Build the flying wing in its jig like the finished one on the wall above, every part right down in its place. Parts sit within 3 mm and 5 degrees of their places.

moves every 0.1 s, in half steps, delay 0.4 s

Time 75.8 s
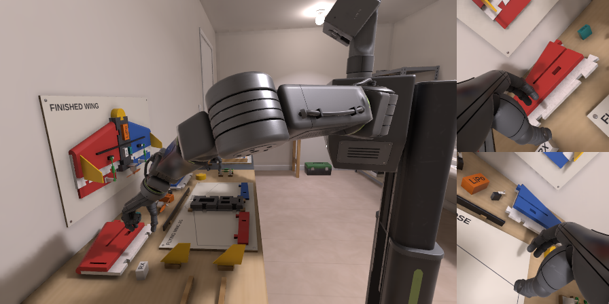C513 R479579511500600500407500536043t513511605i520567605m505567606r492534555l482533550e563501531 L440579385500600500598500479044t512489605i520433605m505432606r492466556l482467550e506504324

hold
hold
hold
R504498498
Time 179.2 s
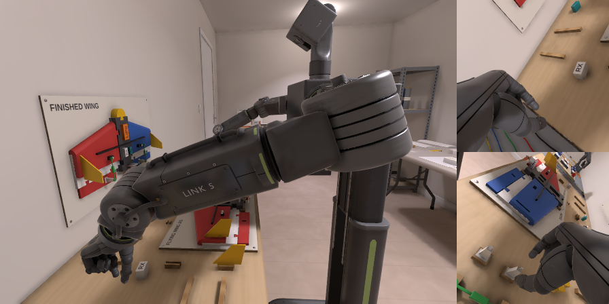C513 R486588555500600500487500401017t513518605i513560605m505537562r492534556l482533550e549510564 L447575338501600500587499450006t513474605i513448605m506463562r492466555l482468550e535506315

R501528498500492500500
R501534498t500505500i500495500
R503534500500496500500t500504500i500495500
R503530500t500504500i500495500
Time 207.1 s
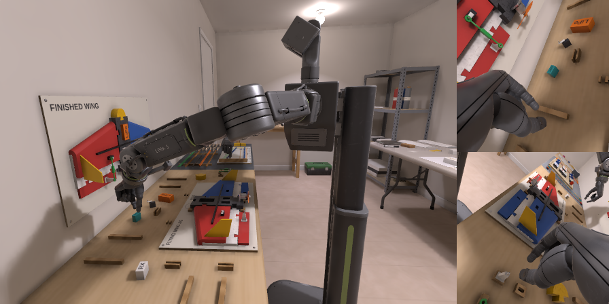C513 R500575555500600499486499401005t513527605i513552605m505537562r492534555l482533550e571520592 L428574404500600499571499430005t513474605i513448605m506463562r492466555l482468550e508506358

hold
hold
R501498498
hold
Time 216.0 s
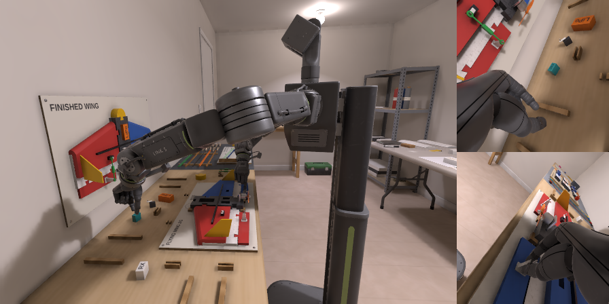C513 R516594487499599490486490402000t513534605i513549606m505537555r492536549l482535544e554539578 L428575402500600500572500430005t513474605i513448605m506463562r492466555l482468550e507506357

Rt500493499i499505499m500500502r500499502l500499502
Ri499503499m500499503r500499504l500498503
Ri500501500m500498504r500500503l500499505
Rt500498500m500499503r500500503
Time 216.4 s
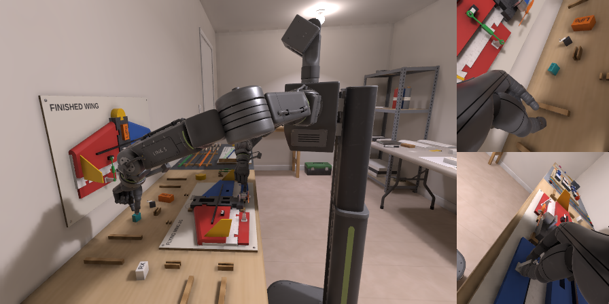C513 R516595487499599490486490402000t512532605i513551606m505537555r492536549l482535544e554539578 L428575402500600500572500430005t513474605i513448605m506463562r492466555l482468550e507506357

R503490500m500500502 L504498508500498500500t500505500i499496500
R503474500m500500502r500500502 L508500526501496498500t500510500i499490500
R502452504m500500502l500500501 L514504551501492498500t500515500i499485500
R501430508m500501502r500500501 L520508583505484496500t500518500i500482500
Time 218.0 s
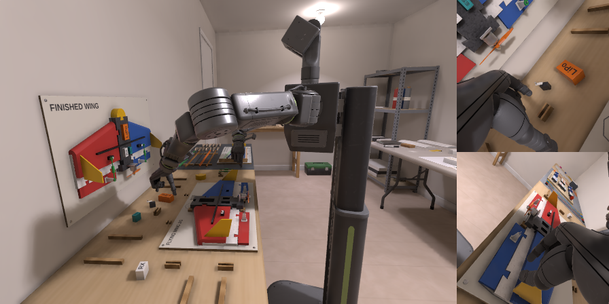C513 R512576516500600493488493401007t512525605i513553606m505536562r492534555l482533550e567525589 L438581451506599510590499456050t513503605i512417606m506463562r492466555l482468550e491506374

R486496639506496499500 L532514637511474498500
R486496639506498499500 L532516637511474498500
R486496635506498499500 L534516638511474498500
R488496623506498499500e487490500 L535516636511472498500e496540635
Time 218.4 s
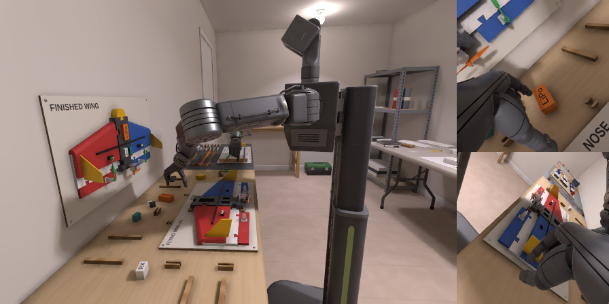C513 R510576540500600495489495401007t512525605i513553606m505536562r492534555l482533550e576520592 L443583474505599516596500471050t513503605i512417606m506463562r492466555l482468550e483511389

R489496604506498499500e480484500 L535514636510472500500e507538638
R492498577506498499500e480482500 L534512635510474500500e517534640
R494498551e483484500 L534514635510474500500e530536643
L534514635512474501500e542532647
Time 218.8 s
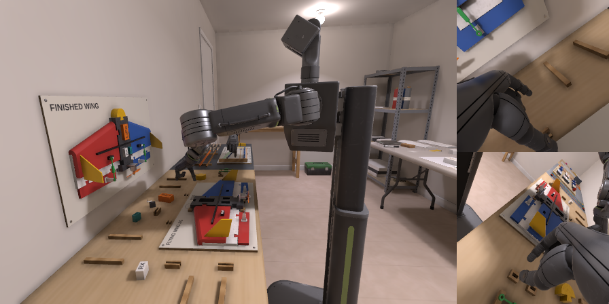C513 R507575563500600497491497400007t512525605i513553606m505536562r492534555l482533550e579519593 L448586498504597522599500485050t513503605i512417606m506463562r492466555l482468550e478518409

L533514630510474503500
L530512620510476503500e566538632
L524510601508480503500e571544608
R502498497 L519508574506486502500e563542582
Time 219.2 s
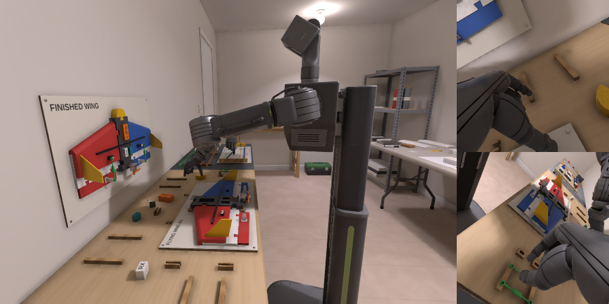C513 R506575576501600499492499400007t512525605i513553606m505536562r492534555l482533550e577516593 L453589521501596528600499501050t513503605i512417606m506463562r492466555l482468550e480524433

L512504547504490501500e549532554
hold
hold
L501500498
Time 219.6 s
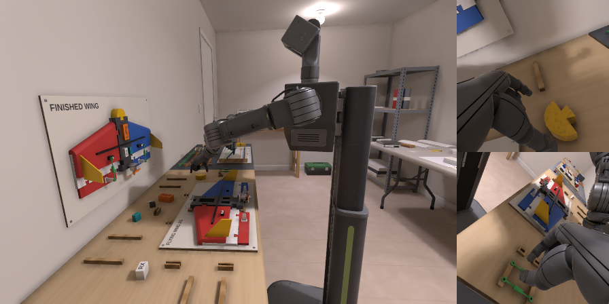C513 R506575577501600500492500400007t512525605i513553606m505536562r492534555l482533550e576515593 L458591541496594532599500514050t513503605i512417606m506463562r492466555l482468550e490529454

hold
hold
hold
hold
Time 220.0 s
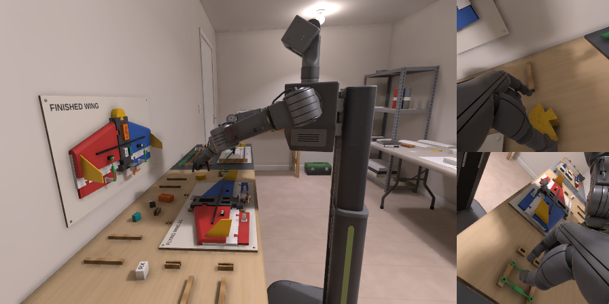C513 R506575577501600500492500400007t512525605i513553606m505536562r492534555l482533550e576515593 L459591546495594533599500517050t513503605i512417606m506463562r492466555l482468550e496533461

R501498496
R499498494 L499498494
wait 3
L502506497500498500500
L502516497
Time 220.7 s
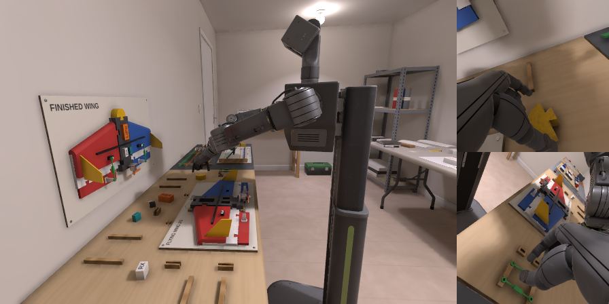C513 R506575577501600500492500400007t512525605i513553606m505536562r492534555l482533550e576516593 L459592546494594534599500517050t513503605i512417606m506463562r492466555l482468550e496534461

L502526497500496500500
L501532496
L502530497
L502526497
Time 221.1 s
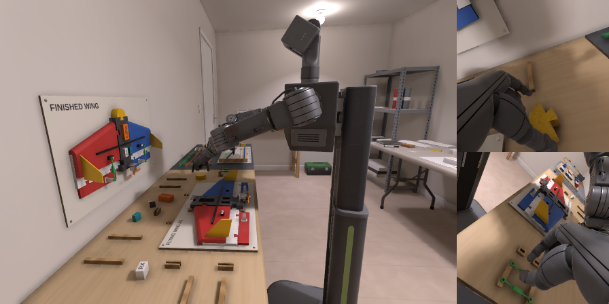C513 R505575576501600500492500400007t512525605i513553606m505536562r492534555l482533550e576516593 L458592545494594533598500517050t513503605i512417606m506463562r492466555l482468550e496534461

hold
hold
hold
hold
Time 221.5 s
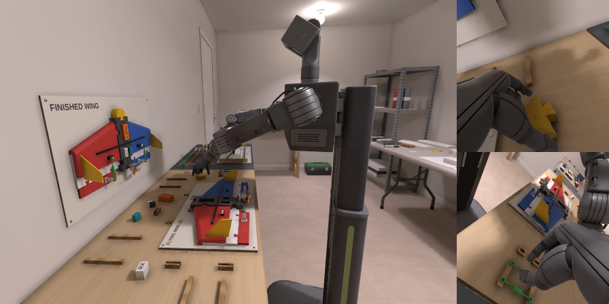C513 R505575576501600500492500400007t512525605i513553606m505536562r492534555l482533550e576516593 L458597545494594533598500519050t513503605i512417606m506463562r492466555l482468550e498536462

Lt500499500i500501500
Lt500497500i500504500
hold
Lt500497500i500503500
Lt500497500i500503500
Li500503500
Lt500497500i500503500
Li500503500
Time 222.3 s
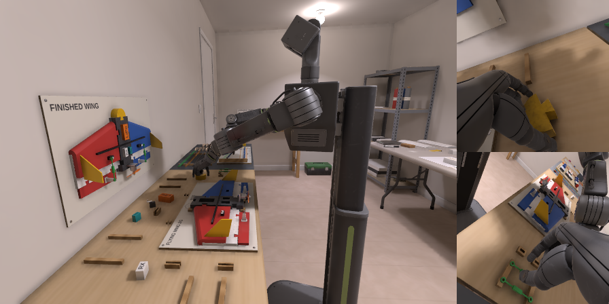C513 R505575576501600500492500400007t512525605i513553606m505536562r492534555l482533550e576516593 L458599545494594533598500519044t513499605i512422606m506463562r492466555l482468550e499537463

Lt500498500i500503500
Lt500498500i500503500
Li500503500
Lt500498500i500503500
Li500503500
hold
Lt500496500i500504500m500500498r500500497l500499498
Lm500500497l501500498
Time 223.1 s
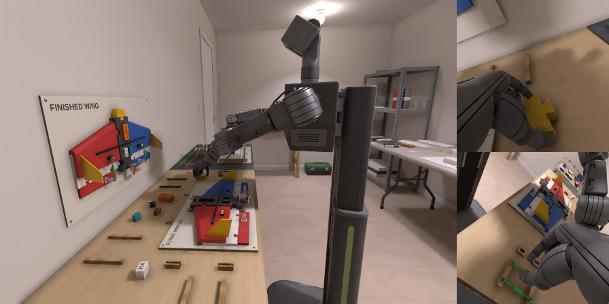C513 R505575576501600500492500400007t512525605i513553606m505536562r492534555l482533550e576516593 L458599545494594533598500519037t513496605i512428606m506463562r492466555l482468550e499537463

Lt500495500i500505500l501500498
Lt500495500i501505500m500500497r500500498l501500498
Lm500500497r500500498
Lt500495500i501505500r500500498
Lm500500498r500499498l500499499
L501490496i500505500
L501474496
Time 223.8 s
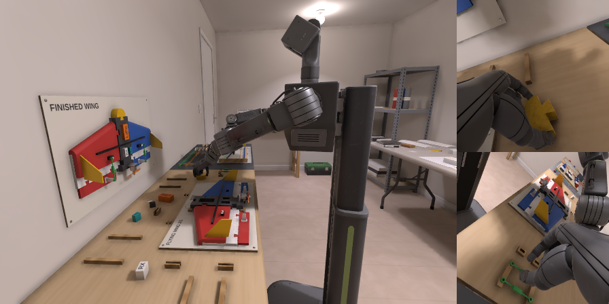C513 R505575576501600500492500400007t512525605i513553606m505536562r492534555l482533550e576516593 L458599545494594533598500519036t513494605i512429606m506463559r492466552l483467547e499537463

L501450496
L502426491502504501500
L500414480502512501500t500495500i500505500l500500499e453460460
L500418460500524500500
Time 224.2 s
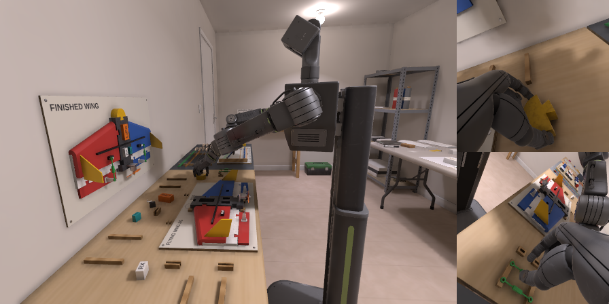C513 R505575576501600500492500400007t512525605i513553606m505536562r492534555l482533550e576516593 L458599545494594533598500519035t513494605i513430606m506463556r492465550l482466546e499537463

L500436440500534500500
L500458427500542500500t501494500i501505500
L499478422500548500500
L498492419500550500500
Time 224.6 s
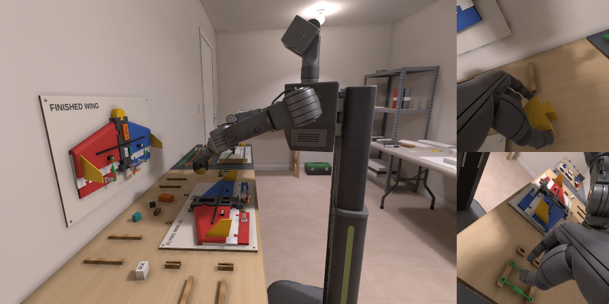C513 R505575576501600500492500400007t512525605i513553606m505536562r492534555l482533550e576516593 L458589544494594534599500517034t513493605i513431606m506463556r492465550l482466545e494533459

L498500419501550498500e470486390
L498502419501548498500
L500502420500548497500i500506499
L500504420498550499500
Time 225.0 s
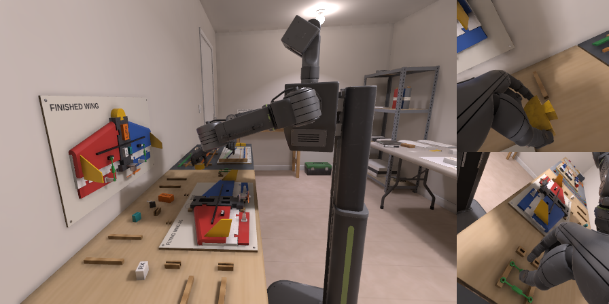C513 R505575576501600500492500400007t512525605i513553606m505536562r492534555l482533550e576516593 L458580534501594534600501496033t513493605i513431606m506463556r492465550l482466545e484529442

L500504420500550500500
L497504420501550498500
L497502420501548498500
L497502420501548498500t500494500e500460433
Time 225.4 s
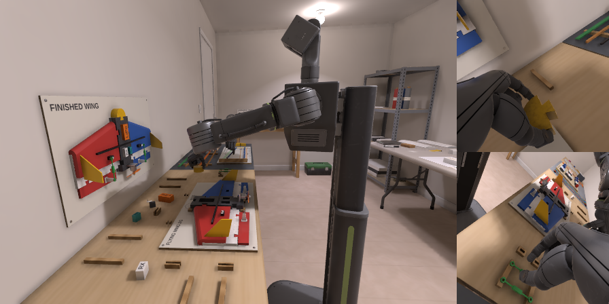C513 R505575576501600500492500400007t512525605i513553606m505536562r492534555l482533550e576516593 L458581522511594533595500468032t513492605i513431606m506463556r492465550l482466545e480527424

L499502422500548497500
L499502422500548500500
L496502422500548500500
L496504422500548500500
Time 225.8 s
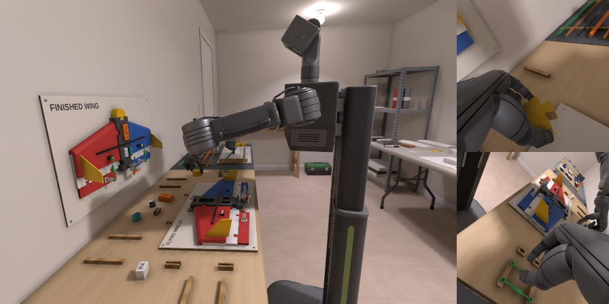C513 R505575576501600500492500400007t512525605i513553606m505536562r492534555l482533550e576516593 L458581509520594528582500443032t513492605i513432605m506463556r492465550l482466545e479523409

L498502423500548500500
L500502423501550498500
L502500424501550498500
L502502424501550498500
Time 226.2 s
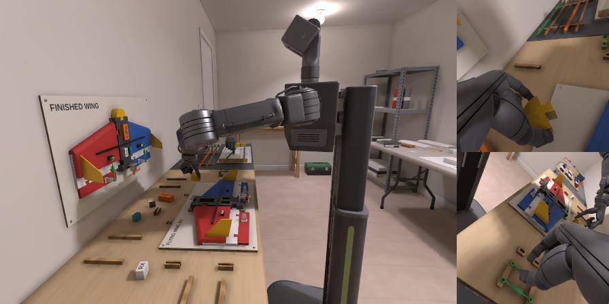C513 R505575576501600500492500400007t512525605i513553606m505536562r492534555l482533550e576516593 L458582496527594521563499423031t513492605i513432605m506463556r492465550l482466545e480517399

L503502430500548500500
L502504434500542500500t500494499i500506500
L502504441500538500500
L501506446498536499500
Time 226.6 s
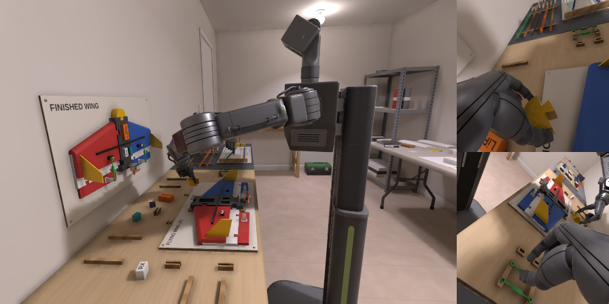C513 R505575576501600500492500400007t512525605i513553606m505536562r492534555l482533550e576516593 L457583483532594513540499408031t513492605i513432605m506463556r492465550l482466545e483519391

L501508448498534499500
L501514448498534499500
L501520456500528500500
L501526466500522500500
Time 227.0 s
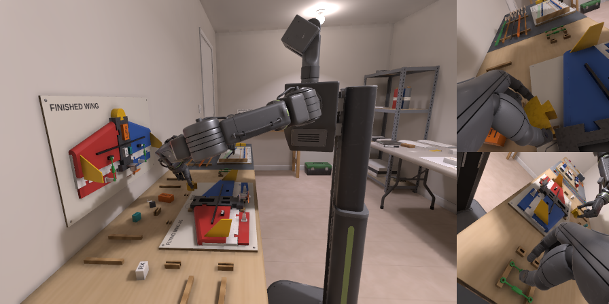C513 R505575576501600500492500400007t512525605i513553606m505536562r492534555l482533550e576515593 L458583472535594505516499401031t513491605i512433605m506463556r492465550l482466545e485522388

L501524478
L501516488
hold
hold
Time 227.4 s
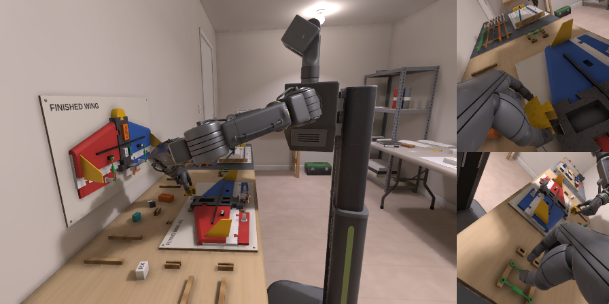C513 R505575576501600500492500400007t512525605i513553606m505536562r492534555l482533550e576515593 L458586463535594498497499400030t513491604i512433605m506463556r492465550l482466545e486524387

hold
hold
hold
L503500500
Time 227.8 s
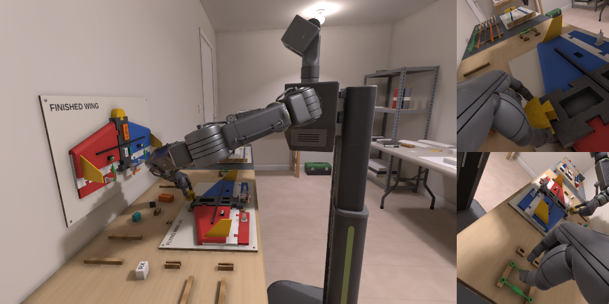C513 R505575576501600500492500400007t512525605i513553606m505536562r492534555l482533550e576515593 L457589460535593496492499400030t513491604i512433605m506463556r492465550l482466545e486526388

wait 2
L502500501503500500500
L502504501504500501500
L502508501e498502506
L503514500503500500500e497504508
L503518500t499495500
L503520500
L501522498
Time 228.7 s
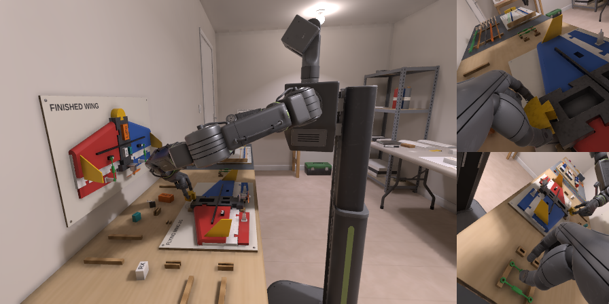C513 R505575576501600500492500400007t512525605i513553606m505536562r492534555l482533550e576515593 L458589461535594497492500400030t513491604i512433605m506463556r492465550l482466545e486526388

L501522498
L501520498
L501518498
L501512498
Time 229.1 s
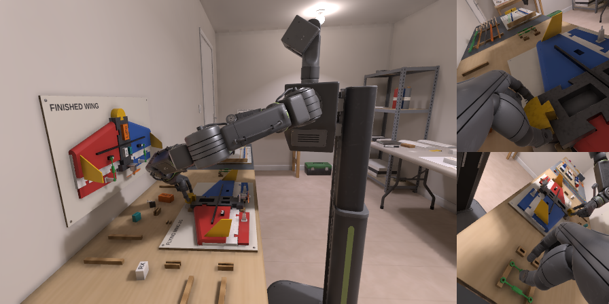C513 R505575576501600500492500400007t512525605i513553606m505536562r492534555l482533550e576516593 L458592461536593498492501400030t512491604i512433605m506463556r492465550l482466545e486527389

hold
hold
hold
Lt500496500i500504500
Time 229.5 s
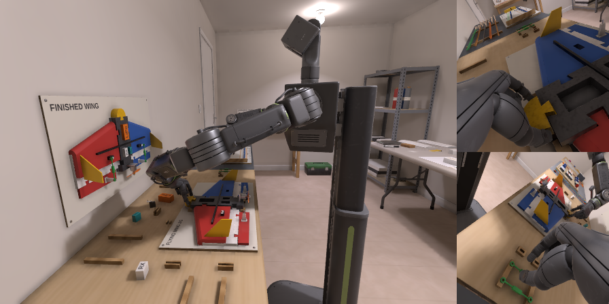C513 R505575576501600500492500400007t512525605i513553606m505536562r492534555l482533550e576516593 L458596461536593498492501400030t512491604i512433605m506463556r492465550l482466545e486529390

Lt500499500i500501500
Lt500501500i500499500
Lt500501500i500499500
Lt500502500i500498500
Lt500503500i500498500
Lt500506500i500493500m500500501r500500501l500500501
Lt500510500i500489500m500500504r500501502l500501502
Lt500507500m500500505r500502503l500502502
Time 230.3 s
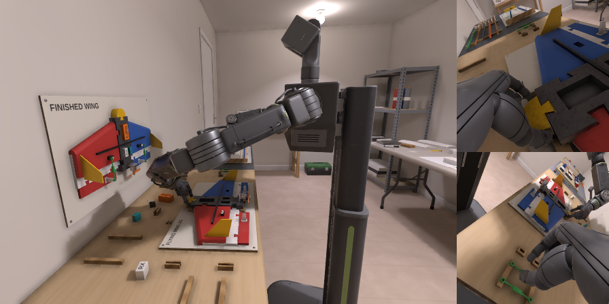C513 R505575576501600500492500400007t512525605i513553606m505536562r492534555l482533550e576516593 L457597461536593498492501400032t512492604i512432606m506463556r492465550l482466545e486529390

Lr500502503l501502502
Lt501500500m500500503l501501502
Lr500500502
hold
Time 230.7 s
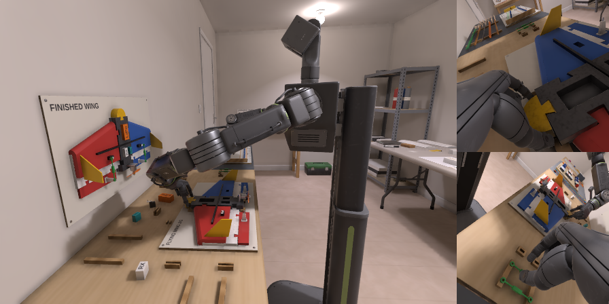C513 R505575576501600500492500400007t512525605i513553606m505536562r492534555l482533550e576516593 L457597461536593498492501400041t512498605i512425606m506463557r492465551l482466545e486529390

Ll500500501
Lr500499501
hold
Ll500499501
Rt500499500i500502500m500500501
Rt500492502i500511502m499501510
Rt500479502i502522502m498510528
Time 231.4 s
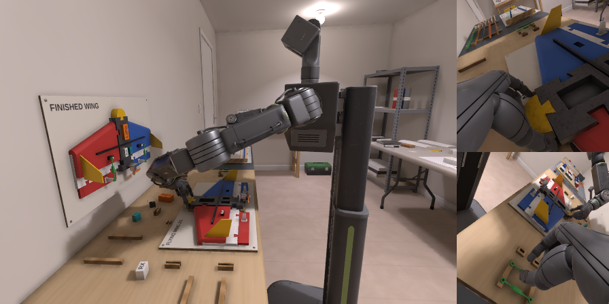C513 R505575576501600500492500400007t512525605i513553606m505536562r492534555l482533550e576516593 L457597461536593498492501400047t513501605i512420606m506463562r492466555l482468549e486529390

Rt500470499i504529499m498535539
Rt501472497i507525497m500546533
Rm501542516
Rm502525503
Rt500497499m501512499
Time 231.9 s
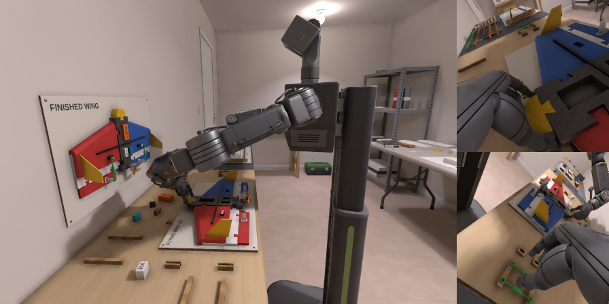C513 R505575576501600500492500400020t512517606i513564608m505537573r492534555l482533550e576516593 L457597461536593498492501400047t513501605i512420606m506463562r492466555l482467550e486529390

hold
R501500496t500502501i500498501m500497500 L503496500
R494508491t500508501i500492500m500490500 L503482500
R485522484t500513501i500489500m500487500 L501466496
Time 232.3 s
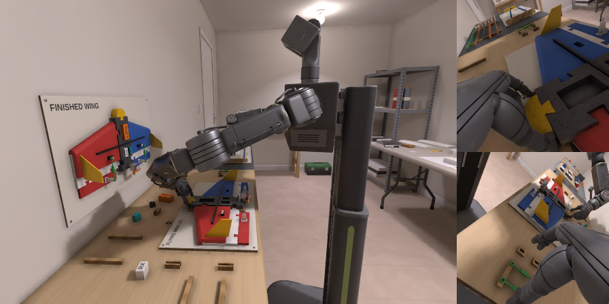C513 R505575576501600500492500400081t513490603i520587605m505586605r492534555l482533550e576516593 L457597461536593498492501400047t513501605i512420606m506463562r492466555l482467550e486529390

R470544473502500501500i500490500m500488500 L494450481500492503500
R456562462i500490499m500488500 L485444464500486507500
R450570457t500504499i500488500m500488500 L477448448500478510500
R452568457t499503498i500489500m500488500 L472458437500474510500e523466442
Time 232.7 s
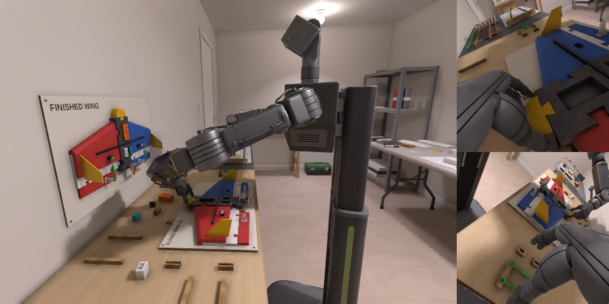C513 R505576576501600500492500400077t513493604i520582606m505583605r492534555l482533550e576516593 L458595461536593498492501400047t513501605i512420606m506463562r492466555l482467550e486529390

R461554466500502503500t499508499i500495500m500495500 L470470430500470510500
R474538475t500511500i500495500m500495500 L468478426499470512500
R485522486t500507500i500499500m501500500 L466480422498468513500
Ri500496500m500496500 L462480417496464515500
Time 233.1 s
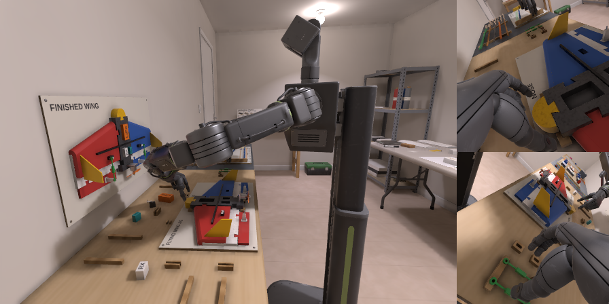C513 R498586570501600500492500400051t513504605i520568605m505568605r492534555l482533550e568520591 L455587455532595501500501400047t513501605i512420606m506463562r492466555l482467550e488525383

R500502497i500498500m500499500 L458480409495460516500
Ri500499500 L454478401494458518500
Rt500506500i500498500m500498500l501500499 L452478397492456517500
Rt500502500i501500500m501500500l501500500 L451478396492456517500
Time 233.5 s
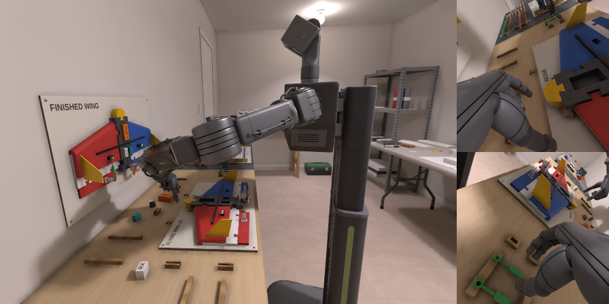C513 R493592566500600500491500400037t513513604i520563605m505563605r492534555l482533550e562525588 L449583443525597505518500402047t513501605i512420606m506463562r492466555l482467550e493520373

Rt500502500i500499500m500499500 L452478397491456516500
Rt500501500i500501500m500501500 L452478397491456516500e534476468
L456478405489458514500e525478476
L461480416490462513500
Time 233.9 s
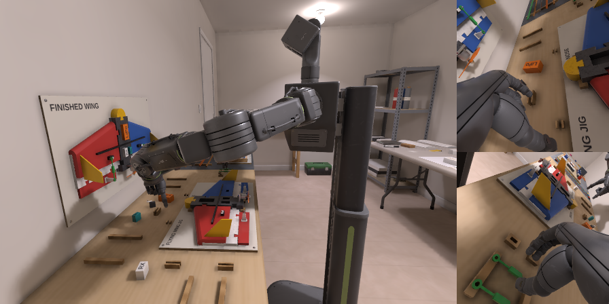C513 R493592566500600500491500400032t513516605i520560605m505560605r492534555l482533550e562525587 L440580427514599506541500409047t513501605i512420606m506463562r492466555l482467550e501516364

L471484436492470511500
L479488454494480508500
L489492474495488504500
hold
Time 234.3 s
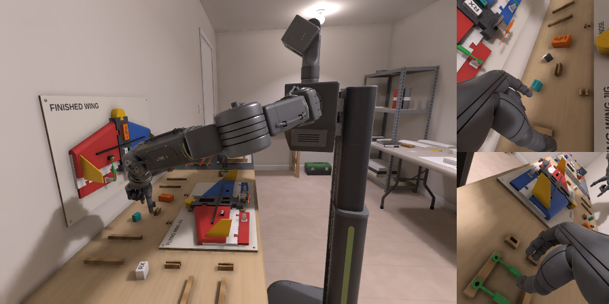C513 R493592566500600500491500400031t513517605i520561605m505561605r492534555l482533550e562525587 L432577410504600503562500422047t513501605i512420606m506463562r492466555l482467550e507513358

L501498496
hold
hold
hold
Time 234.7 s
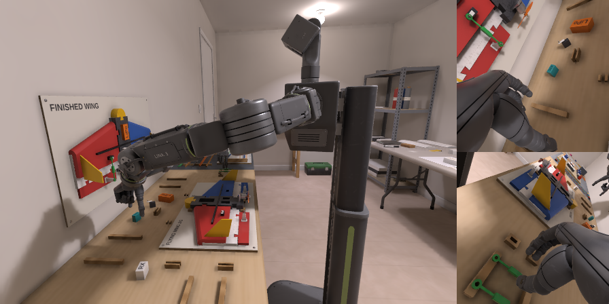C513 R493592566500600500491500400031t513517605i520561605m505561605r492534555l482533550e562525587 L428575403500600500571500430047t513501605i512420606m506463562r492466555l482467550e509511356

hold
L502498501
R503500502 L503498502
hold
L503498502
hold
R502498501
hold
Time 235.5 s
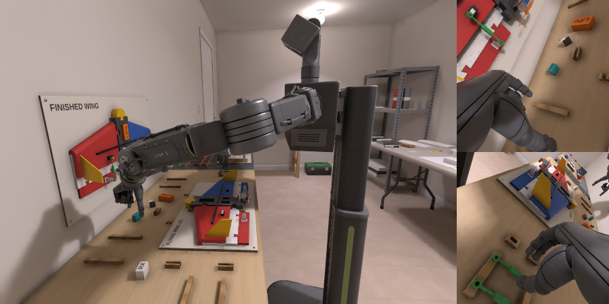C513 R493592566500600500491500400031t513517605i520561605m505561605r492534555l482533550e562525587 L428575403500600500572500430047t513501605i512420606m506463562r492466555l482467550e509511356

hold
R503508500500498500500t500505500i500495500m500495500
R504518501
R504528501t500505500i500495500m500495500
R503532502t500505500i500495500m500495500
R502532501t500504500i500495500m500495500
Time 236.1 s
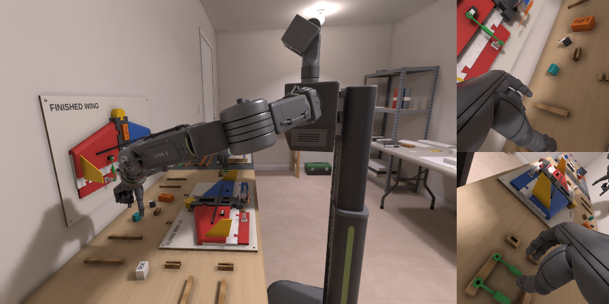C513 R493592566500600500491500400031t513517605i520561605m505561605r492534555l482533550e562525587 L428575403500600500572500430047t513501605i512420606m506463562r492466555l482467550e509511356

R503526500t500504500i500495500m500495500
R503516500t500504500i500495500m500495500
Rt500505500i500495500m500495500
R503502500t500505500i500495500m500495500
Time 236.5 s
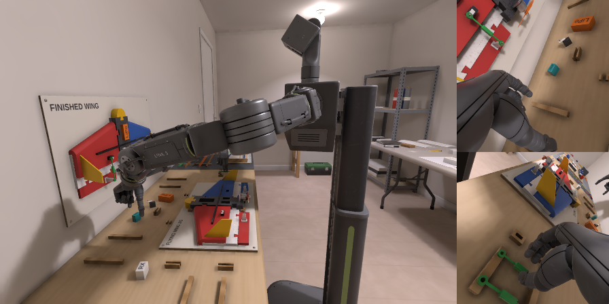C513 R493597566500600500492500400018t513524605i520555605m505554605r492534555l482533550e561527586 L428575403500600500572500430047t513501605i512420606m506463562r492466555l482467550e509511356

Rt500505500i500494500m500495500
Rt499500500i500494500
Rt500505498i499498499m500498499
Rt501508497i499498498m500498498r500500498l500500498
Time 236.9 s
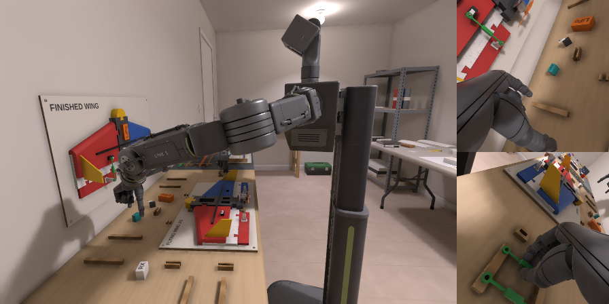C513 R493600566500600500492500400007t513529605i520549606m505548605r492534555l482533550e560528586 L428575403500600500572500430047t513501605i512420606m506463562r492466555l482467550e509511356

hold
R502490501t501510498i499496499m500496499r500500497l500500498
R503472500t501508498i499495499l500500498e500480507
R502448497
